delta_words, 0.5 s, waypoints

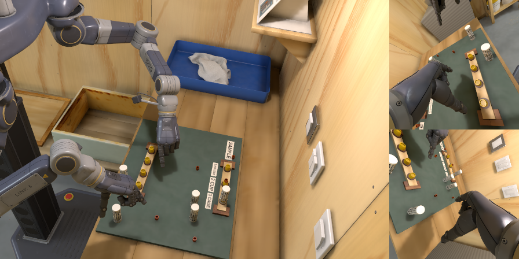R -117 831 503, 13 94 -30, 92 0 39, 72, tips 15 -12 123, 16 105 124, 6 45 78, -10 40 66, -21 39 59. L -26 903 775, 0 100 0, -10 0 100, 72, tips 15 12 123, 15 -106 124, 6 -43 74, -10 -40 66, -21 -39 60. Base. Camera 996, 7 71 70, 100 -10 0

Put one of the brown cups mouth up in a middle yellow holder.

R right 0 close 23t500516502i499486502m500499496r500500500l500500500 L right 16 up 15 ccw 1 tipright 1 close 19t500486501i500514502m500500500r500500500l500500499 B500500500
